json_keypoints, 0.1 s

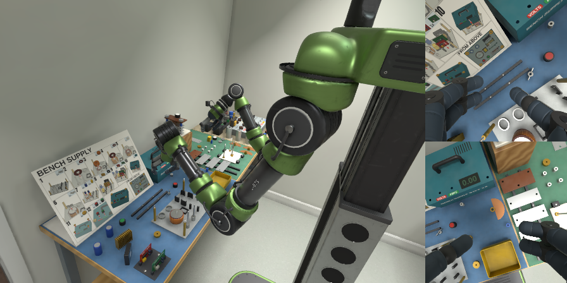R 531 -265 1061, 37 -4 -93, -26 -96 -7, 52, tips 0 -36 132, 12 34 133, -12 34 133. L 580 47 973, 50 -3 -86, -62 -70 -34, 34, tips 0 26 145, 12 -24 147, -12 -25 147. Base. Camera 67 709 1556, 36 -81 -46, -89 -44 9
{"right": {"points": [486.7, -260.3, 1172.8, 540.2, -229.8, 1063.6, 521.3, -299.5, 1058.8], "thumb": [0.0, -35.6, 132.0], "index": [11.5, 33.9, 133.5], "middle": [-11.5, 33.7, 133.4]}, "left": {"points": [519.2, 50.9, 1077.0, 563.0, 27.9, 964.4, 596.5, 65.8, 982.5], "thumb": [0.0, 26.1, 145.3], "index": [11.5, -24.5, 146.8], "middle": [-11.5, -24.9, 146.8]}, "base": [0.0, 0.0, 0.000]}

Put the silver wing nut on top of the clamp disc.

{"right": {"points": [487.4, -265.1, 1175.2, 541.7, -235.1, 1066.3, 522.4, -305.2, 1061.7], "thumb": [0.0, -35.8, 131.8], "index": [11.5, 34.6, 133.8], "middle": [-11.5, 34.4, 133.7]}, "left": {"points": [516.1, 44.3, 1043.4, 567.6, 26.1, 933.1, 607.9, 48.2, 961.6], "thumb": [0.0, 26.6, 145.9], "index": [11.5, -24.8, 146.9], "middle": [-11.5, -24.7, 146.9]}, "base": [0.1, -0.2, 0.000]}
